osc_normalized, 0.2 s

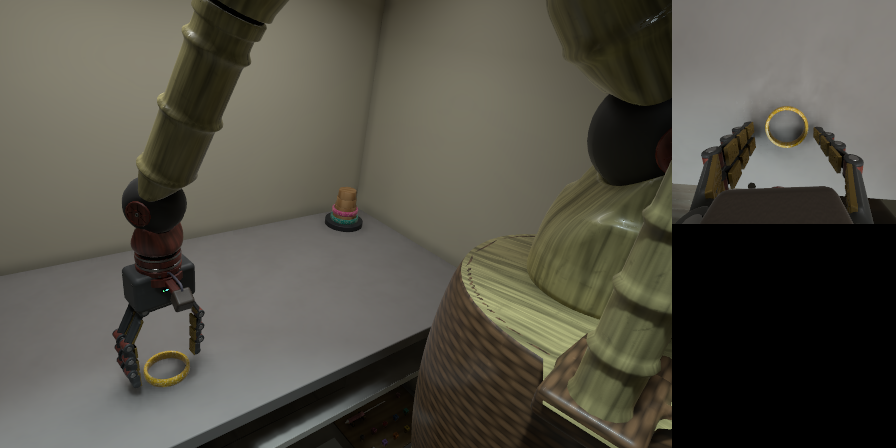R 513 321 897, 1 0 -100, 0 -100 0, 93. Base. Camera -41 551 1432, 61 -67 -43, -69 -71 11

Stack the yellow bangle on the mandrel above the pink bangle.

[0.024, -0.018, -0.044, 0.000, 0.000, 0.000, -0.41, 0.000, 0.000, 0.000]
